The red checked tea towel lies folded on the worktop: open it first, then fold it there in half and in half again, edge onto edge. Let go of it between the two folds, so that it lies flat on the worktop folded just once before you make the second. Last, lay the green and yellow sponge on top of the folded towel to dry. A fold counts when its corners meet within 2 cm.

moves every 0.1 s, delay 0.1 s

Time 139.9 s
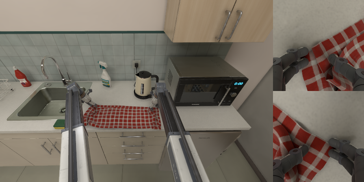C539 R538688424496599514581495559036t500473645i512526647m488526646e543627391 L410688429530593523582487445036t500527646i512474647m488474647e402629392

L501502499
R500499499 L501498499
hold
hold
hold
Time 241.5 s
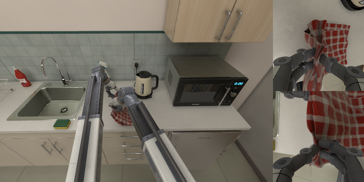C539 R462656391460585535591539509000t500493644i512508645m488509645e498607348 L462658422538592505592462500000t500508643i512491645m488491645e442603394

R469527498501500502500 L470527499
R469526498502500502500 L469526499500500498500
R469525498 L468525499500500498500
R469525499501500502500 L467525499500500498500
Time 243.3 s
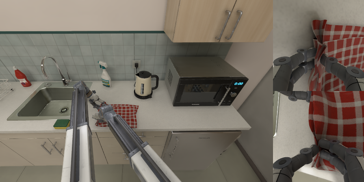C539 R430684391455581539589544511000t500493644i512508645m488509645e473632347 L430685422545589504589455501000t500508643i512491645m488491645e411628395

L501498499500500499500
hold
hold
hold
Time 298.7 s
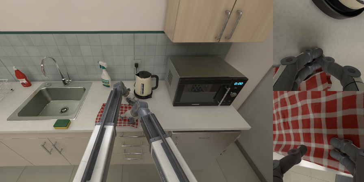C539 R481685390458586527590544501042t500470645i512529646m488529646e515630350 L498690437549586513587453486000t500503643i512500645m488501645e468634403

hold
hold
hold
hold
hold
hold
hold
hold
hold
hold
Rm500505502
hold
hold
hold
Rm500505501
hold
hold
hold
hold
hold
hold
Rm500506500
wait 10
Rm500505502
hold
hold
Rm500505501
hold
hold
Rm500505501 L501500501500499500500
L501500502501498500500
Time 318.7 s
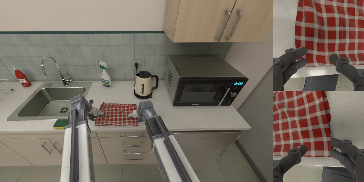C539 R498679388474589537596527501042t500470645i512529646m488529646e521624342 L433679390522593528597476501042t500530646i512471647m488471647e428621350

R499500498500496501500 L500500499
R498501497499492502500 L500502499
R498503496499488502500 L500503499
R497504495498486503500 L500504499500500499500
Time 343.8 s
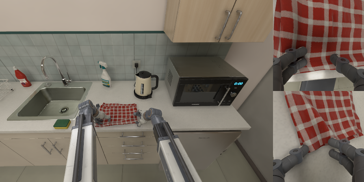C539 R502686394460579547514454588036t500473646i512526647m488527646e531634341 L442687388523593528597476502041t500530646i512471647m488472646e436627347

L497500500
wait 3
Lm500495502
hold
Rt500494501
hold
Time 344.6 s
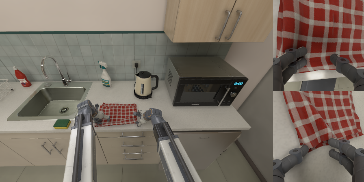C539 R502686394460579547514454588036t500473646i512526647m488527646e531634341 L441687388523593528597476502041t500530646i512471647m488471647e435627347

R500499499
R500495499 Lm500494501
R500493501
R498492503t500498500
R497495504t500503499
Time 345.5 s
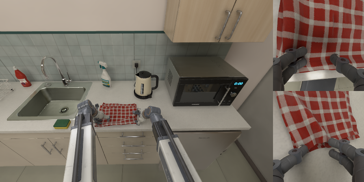C539 R501684396460579547514454588037t500472646i512526647m488527646e530633343 L441687388523593528597476502042t500530646i512471647m488471647e435627347

R500505499
R500504499
hold
Rt500496501 Lm500495500
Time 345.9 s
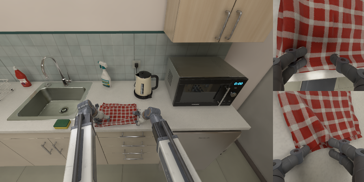C539 R501686396460579547514454588033t500476644i512526647m488527646e530634343 L441687388523593528597476502042t500530646i512471647m488471647e435627347

Rt500495502
hold
Rt500494502 L500493500
Rt500493502 L501480501
L510474508m500499501
Rt500492502 L525477521499500499500m500503500
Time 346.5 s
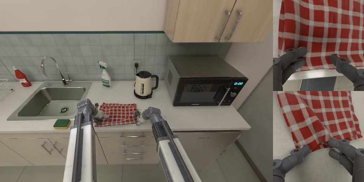C539 R501686396460579547514455588033t500476645i512526647m488527646e530634343 L441684389523593528597476502044t500530646i512471647m488467647e435625347

Rt500492502 L536485531m500504500
Rt500491502 L540490536
L541493536499501499500
Rt500491502 L541494536
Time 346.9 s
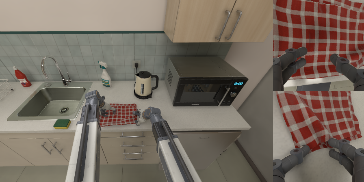C539 R501686396460579547514455588034t500475645i512526647m488527646e530634343 L454677400523593527597475502042t500530646i512471647m488470647e445619359

Rt500490502 L540495535
L540496535500500499500
R500502500t500490503 L540497535499500498500
Rt500489503 L541497535
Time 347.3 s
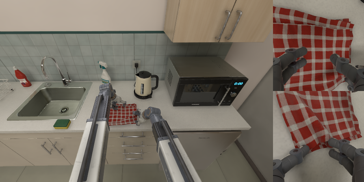C539 R501686396460579547514454588035t500474645i512526647m488527646e530634343 L471675415525593526597474502042t500530646i512471647m488470647e457618374

L538497533
L533499528500501499500
L524503521
Rt500489502 L514507512
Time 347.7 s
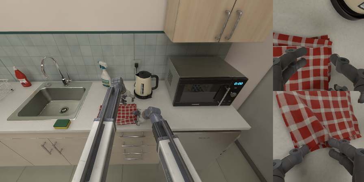C539 R501685396460579547514454588036t500473646i512526647m488527646e530634343 L487675429526593524596473501042t500530646i512471647m488470647e470617389

L506507505
hold
L500500500
hold
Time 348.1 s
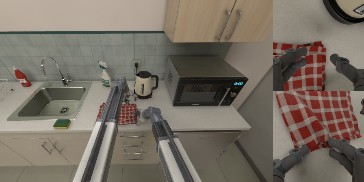C539 R501685396460579547514454588036t500473646i512526647m488527646e530634343 L491677433527593524596472501042t500530646i512471647m488470647e473619393

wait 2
Rt500488501
L499499499
hold
L499499500
hold
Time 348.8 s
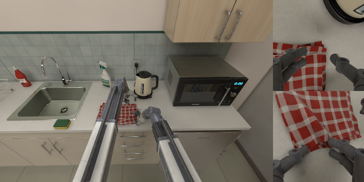C539 R501685396460579547514454588036t500473645i512526647m488527646e530634343 L490677433527593524596472501042t500530646i512471647m488470647e472620392

Rt500489502
R500503498
R500502496
R501501493
R501501491t500490502
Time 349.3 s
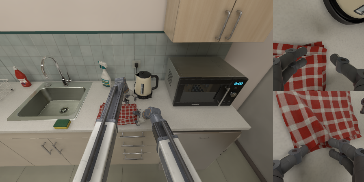C539 R501685395460579547514454588037t500472645i512526647m488527646e530634342 L490677433527593524596472501042t500530646i512471647m488470647e472620393

R501501491
R501500491
R500500492t500492502
R500501494t500493502
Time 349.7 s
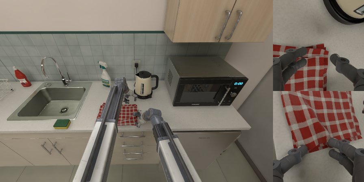C539 R501685392460579547514454588039t500470646i512526647m488527646e530634339 L490677433527593524596472501042t500530646i512471647m488470647e472620393

R500501497t500494502
R500500498t500495501
hold
Rt500495501
Rt500496501
hold
Rt500497501
L501499499
Rt500497500 L505500497501499500500
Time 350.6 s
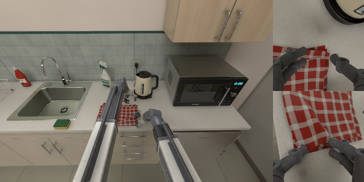C539 R501685391460579547514454588038t500471646i512526647m488527646e530633338 L490677433527593524596472501042t500530646i512471647m488470647e472620393

Rt500498500 L511502496502499500500
L517504495503499500500
L520506494504499500500
Rt500498500 L522507493504499500500
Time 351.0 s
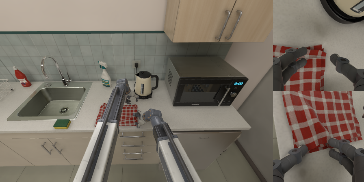C539 R501685391460579547514454588038t500472646i512526647m488527646e530634338 L494679432526593527596472501042t500530646i512471647m488470647e476621390

L520508494504499500500
Rt500499500 L515510496503499500500
L508512498502499500500
L504510498
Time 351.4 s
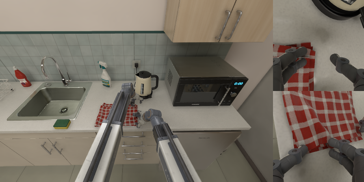C539 R501685391460579547514454588037t500472645i512526647m488527646e530634338 L502683430526591532596472502042t500530646i512471647m488470647e483625385

L501507499
L500504499
Rt500499501
hold
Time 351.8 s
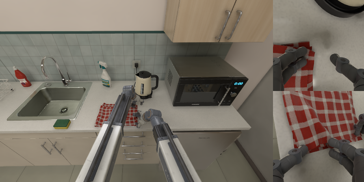C539 R501685391460579547514454588037t500472645i512526647m488527646e530634338 L503686430526591533596472502042t500530646i512471647m488471647e483628385

Rt500500501
hold
Rt500499500 L500500502
L500500506
L500499508
L500499507m500499500
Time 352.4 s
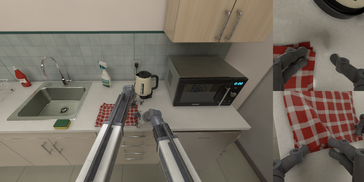C539 R501685391460579547514454588036t500473646i512526647m488527646e530634338 L503687431526591533596472502041t500530646i512471647m488472646e483628386

L500500507
L500500507
L500499507
Rt500498500 L500499507
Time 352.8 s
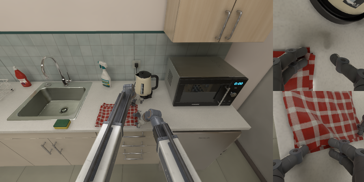C539 R501685391460579547514454588036t500473645i512526647m488527646e530634338 L503687434526591533596472502041t500530646i512471647m488472646e483628389

L500500507m500497501
L500500507
L500499504
hold
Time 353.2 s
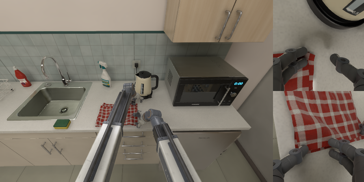C539 R501685391460579547514454588036t500473645i512526647m488527646e530634338 L503687437526591533596472502041t500530646i512471647m488472646e483628392

L500500500m500497501
hold
Rt500498501 Lm500496501
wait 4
R500500500 Lm500495501
R500501500
hold
R500500499 L501501501
L501501503
L502500506
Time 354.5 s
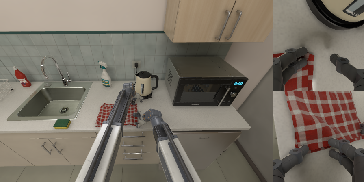C539 R501685391460579547514454588036t500473646i512526647m488527646e530634338 L503687438526591533596472502041t500530646i512471647m488471646e484629393

Rt500497500 L502500507
L502501506
hold
Rt500496501 L501500500
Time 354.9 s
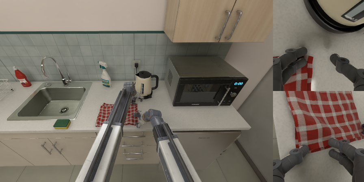C539 R501685391460579547514454588035t500474645i512526647m488527646e530634338 L503687440525591533596473502042t500530646i512471647m488470646e484628395

hold
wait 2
Rt500496501 L500492500
L498483499m500498502
L488480496499501500500m500500501
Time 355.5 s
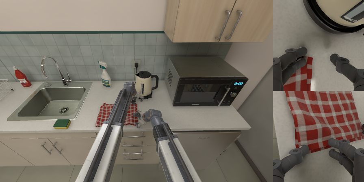C539 R501685391460579547514454588036t500473645i512526647m488527646e530634338 L504686440525591533596472502043t500530646i512471647m488469647e484628396

L479481493498501500500m500503500
Rt500496501 L475486491498501500500m500503499
L477491492498501500500
L482494494498501500500
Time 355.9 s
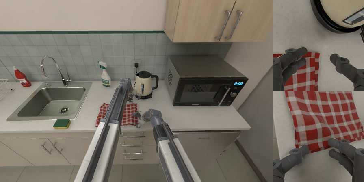C539 R501685391460579547514454588036t500473645i512526647m488527646e530634338 L496679438526592530596472501042t500530646i512471647m488470648e478621394

L487496496
Rt500495501 L494497497
hold
hold
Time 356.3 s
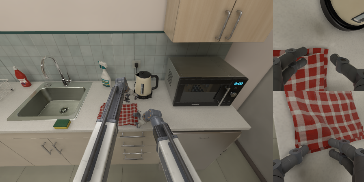C539 R501685391460579547514454588036t500473645i512526647m488527646e530634338 L491678436526592529596472501042t500530646i512471647m488471647e473620394

hold
R505489500500500501500
R512480503500500503500
R524483514498499509500t500499500
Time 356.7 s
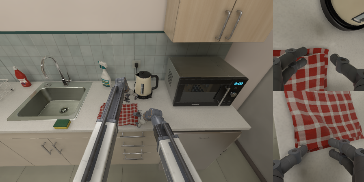C539 R502683391459578547514455588039t500470646i512526647m488527646e531633338 L491678436526592529596472501042t500530646i512471647m488471647e473620394

R533493526497498515500t500503500
R538501533496498519500
R538504534496498519500
R537506533496498519500t500501499
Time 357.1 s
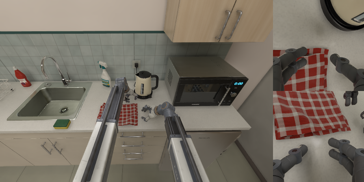C539 R515680402442570542521463591038t500472646i512526647m488527646e548633350 L491678436526592529596472501042t500530646i512471647m488471647e473620393

R535507532497499518500
R531506528497499516500
R526504523497499513500
R520503517498499510500
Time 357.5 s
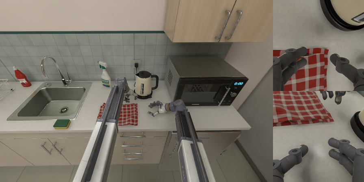C539 R529683415425556537526474593037t500472645i512526647m488527646e568644367 L491678436526592529596472501042t500530646i512471647m488471647e473620393

R514502512499499507500
R507500506499500504500
R502499502
R500499499500500500500
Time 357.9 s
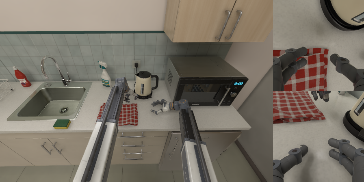C539 R534684420420549535528479594037t500472645i512526647m488527646e577649375 L491678436526592529596472501042t500530646i512471647m488471647e473620393

hold
L498498498t500504500i500496500m500497500
R500496497 L488495495499500501500t500512500i500488500m500488500
R501493495 L476491490498501502500t500520500i500480500m500480500
R502490492 L465488485498501502500t500525500i500475500m500475500
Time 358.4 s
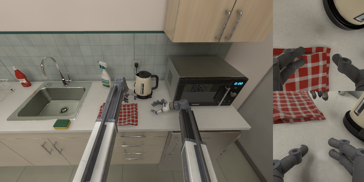C539 R534683420420549535528478594037t500472645i512526647m488527646e577649374 L487677435525593528596473501056t500537646i512465647m488464647e471619393

R503489491 L458485482497501503500t500527499i500473499m500474499
R503488490 L454484481497501503500t500517500i500480499m500480499
R503488491 L453485481497501504500t500511499m500489499
R503488491 L453485481497501504500t500506500
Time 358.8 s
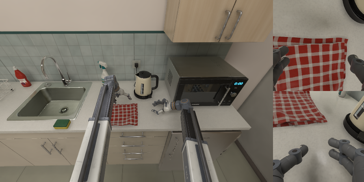C539 R535679416420549535528478594037t500472645i512526647m488527646e578645371 L470671428522595524597477501112t500565646i512436647m488435647e459614389

R503488491 L454486481496501504500
R503488491 L454487480496500503500t500501500
R503489491 L453488480497500503500t500499500
R503490491 L453491480497501504500
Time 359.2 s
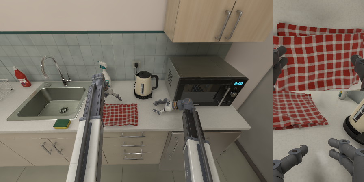C539 R537675413420549535528478594037t500472645i512526647m488527646e579641368 L450666420518597519598482501118t500569646i512434646m488434647e445609384

R503490491 L453493480497501504500
R503490491 L453495480497500503500
R503491491 L452497480496500503500
R503491491 L452499480496500503500
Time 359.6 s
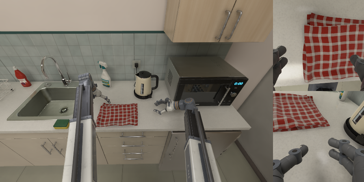C539 R538671410420549535528478594037t500472645i512526647m488527646e580638364 L430664412514598515599486501117t500568646i512434646m488434647e431606379

R503492492 L453500480497500503500
R502492492 L453501480497500503500
R502493492 L453503479497500504500
R503493492 L453504480497500504500
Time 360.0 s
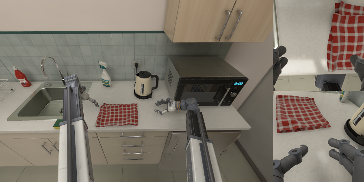C539 R539668407420549535528478594037t500472645i512526647m488527646e581636361 L410665403510599510600490501117t500568646i512434646m488434647e416606374

R503494492 L453505480497500503500
R502494492 L453505480497500503500
R502493493 L453505480497500503500
R503493493 L453505480496500503500
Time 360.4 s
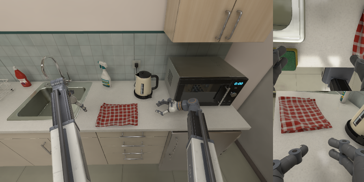C539 R540666404420549535528478594037t500472645i512526647m488527646e582634359 L390667395505600506600495501117t500568646i512434646m488434647e401607370

R503494493 L454505480496500503500
R503494493 L460505482497500503500
R503495494 L466504485498500502500
R502496495 L474502488499500502500
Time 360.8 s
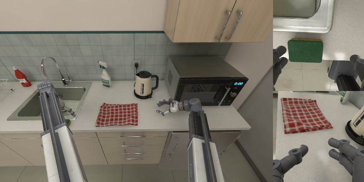C539 R541664401421549535528478594037t500472645i512526647m488527646e583632356 L372670387502600501600498501117t500568646i512433646m488434647e387610367

R501497496 L482500492499500502500
L491499495
hold
hold
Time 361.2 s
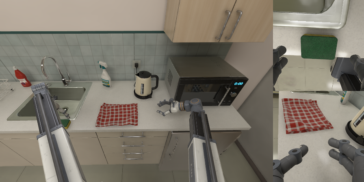C539 R542664400420549535528478594037t500472645i512526647m488527646e583631355 L365671384500600500600500501117t500568646i512433646m488434647e380610365

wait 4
L501498499
hold
hold
L501499499
L501500499
L501506499
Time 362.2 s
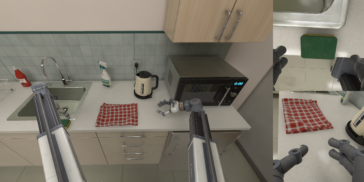C539 R542664400420549535528478594037t500472645i512526647m488527646e583631355 L365671384500600500600500501117t500568646i512433646m488434647e381610365

L500513499
L500521498
L501525498
L501524498
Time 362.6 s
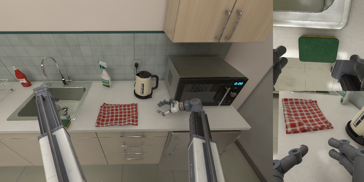C539 R541664400420549535528478594037t500472645i512526647m488527646e583631355 L365676384500600500600500501117t500568646i512433646m488434647e381615365

L501520499
L501515499
L501510499
L500504499
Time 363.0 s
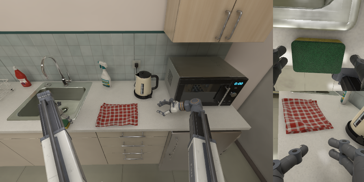C539 R541664400420549535528478594037t500472645i512526647m488527646e583631355 L365686384500600499600500501117t500568646i512433646m488434647e381623364

hold
L500499499
Lt500492500i500509500m500508500
Lt500488500i500512500m500512500
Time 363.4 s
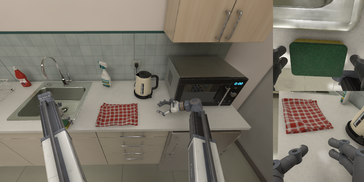C539 R542664400420549535528478594037t500472645i512526647m488527646e583631355 L365687384500600500600500501117t500568646i512434646m488434647e381624364

Li500512500m500512500
Lt500493500i500512500m500512500
Lt500495500i500511500m500511500
Lt500495500i500505500m500505500
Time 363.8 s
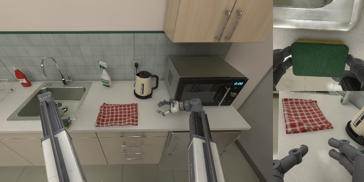C539 R542664400420549535528478594037t500472645i512526647m488527646e583631355 L365687384500600500600500501090t500556646i512449646m488448647e381624364

Lt500493500i500505500m500505500
Lt500493500i500501500m500501500
Lt500498500i500505500m500504500
Lt500495500i500508500m500508500
Lt500494500i500509500
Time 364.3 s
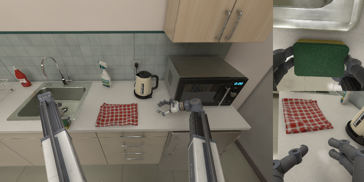C539 R541664400420549535528478594037t500472645i512526647m488527646e583631355 L365687384500600500600500501084t500553646i512451646m488451647e381624364

Lt500493500i500508500m500508500
L501495499t500493500i500508500m500507500
L501489499t500493500m500507500
L501482499t500493500i500507500m500507500
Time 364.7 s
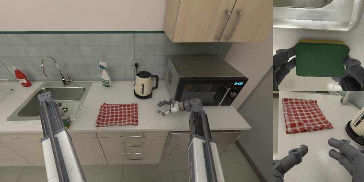C539 R541664400420549535528478594037t500472645i512526647m488527646e583631355 L365687384500600500600500501077t500551645i512457647m488456647e381624364

L500475499t500493500
L500474499t500494500
L500477499t500495500
L500481499t500496500m500503499
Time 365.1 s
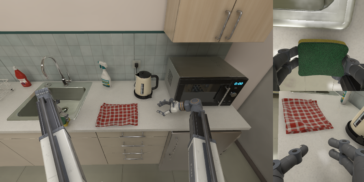C539 R542664400420549535528478594037t500472645i512526647m488527646e583631355 L365678384500600500600500501073t500549645i512459647m488459647e381617364

L500485499t500497500i500503499
L501490499i500503500m500502500
Lt500498500i500502500
hold
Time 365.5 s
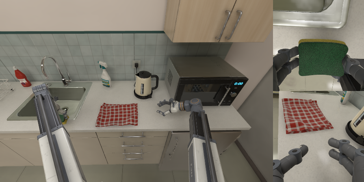C539 R541664400420549535528478594037t500472645i512526647m488527646e583631355 L365672384500600500600500501073t500550645i512460646m488459646e381612364

L500499499
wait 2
L512498502
L526498505
L539497508
